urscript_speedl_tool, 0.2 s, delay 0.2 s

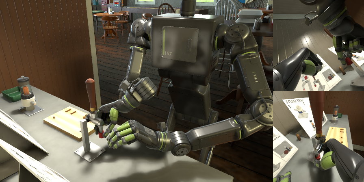R -133 454 638, -34 77 -54, -84 1 54, 10, tips 16 29 124, 15 63 125, 7 45 63, -10 43 56, -22 42 51. L -85 423 549, -93 32 -18, 32 95 6, 0, tips 15 -41 124, 21 -51 125, 4 -50 125, -12 -51 122, -28 -53 109. Base. Camera 1393, -1 42 91, 100 2 0

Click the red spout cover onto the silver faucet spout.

speedl(in_tool([-0.007, -0.002, -0.004, 0.00, 0.00, 0.00]), a=5) # right
rq_move(198) # right
set_thumb([-0.005, 0.005, 0.000]) # right
set_index([-0.001, 0.008, 0.000]) # right
set_middle([-0.005, 0.005, 0.018]) # right
set_ring([0.000, -0.009, 0.009]) # right
set_little([0.001, -0.007, 0.011]) # right
speedl(in_tool([0.000, 0.000, 0.000, 0.00, 0.00, 0.00]), a=5) # left
rq_move(255) # left
set_thumb([0.000, 0.000, 0.000]) # left
set_index([0.000, 0.000, 0.000]) # left
set_middle([0.000, 0.000, 0.000]) # left
set_ring([0.000, 0.000, 0.000]) # left
set_little([0.000, 0.000, 0.000]) # left
set_base([0.000, 0.000, 0.00])
